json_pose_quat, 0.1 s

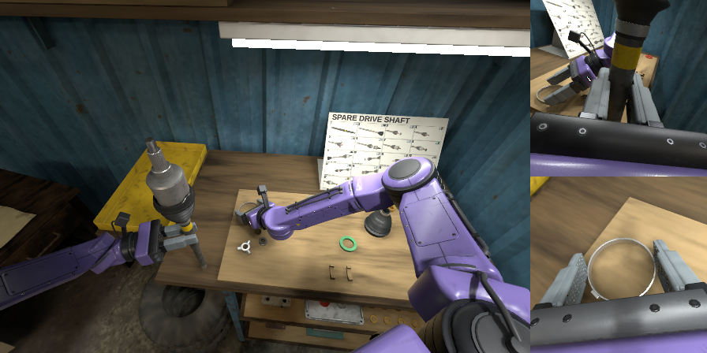R 619 -185 37, 81 16 -57, 19 -98 -1, 82. L 492 10 191, -16 -99 1, -99 16 0, 25. Base. Head -23 45. Camera 125 -33 713, 65 -28 -71, -40 -92 0
{"right": {"position": [0.619, -0.185, 0.037], "rotation": [0.047, -0.882, -0.083, -0.461], "gripper": 0.082}, "left": {"position": [0.492, 0.010, 0.191], "rotation": [0.541, 0.458, -0.536, 0.459], "gripper": 0.025}, "base": [0.000, 0.000, 0.000], "head": [-0.409, 0.785]}

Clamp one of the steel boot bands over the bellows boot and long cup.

{"right": {"position": [0.619, -0.185, 0.071], "rotation": [0.045, -0.883, -0.080, -0.461], "gripper": 0.072}, "left": {"position": [0.492, 0.011, 0.191], "rotation": [0.541, 0.458, -0.536, 0.458], "gripper": 0.015}, "head": [-0.407, 0.785]}
